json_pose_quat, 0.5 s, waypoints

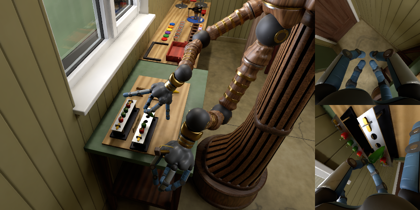R 555 443 184, 56 29 -78, -47 88 -1, 3, tips 0 -11 179, 143 0 160, 0 12 179, -143 0 160. L 313 817 211, 22 53 -82, 96 4 29, 25, tips 0 22 179, 22 0 179, 0 -22 179, -22 0 179. Camera 186 1207 981, 28 -69 -67, -92 -39 2
{"right": {"position": [0.555, 0.443, 0.184], "rotation": [0.324, -0.232, 0.914, 0.078], "gripper": 0.003, "thumb": [0.000, -0.011, 0.179], "index": [0.143, 0.000, 0.160], "middle": [0.000, 0.012, 0.179], "ring": [-0.143, 0.000, 0.160]}, "left": {"position": [0.313, 0.817, 0.211], "rotation": [0.098, -0.629, -0.716, -0.286], "gripper": 0.025, "thumb": [0.000, 0.022, 0.179], "index": [0.022, 0.000, 0.179], "middle": [0.000, -0.022, 0.179], "ring": [-0.022, 0.000, 0.179]}}

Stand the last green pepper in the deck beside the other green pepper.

{"right": {"position": [0.557, 0.442, 0.179], "rotation": [0.325, -0.232, 0.913, 0.082], "gripper": 0.000, "thumb": [0.000, -0.009, 0.179], "index": [0.143, 0.000, 0.161], "middle": [0.000, 0.009, 0.178]}, "left": {"position": [0.314, 0.816, 0.211], "thumb": [0.000, 0.023, 0.180]}}
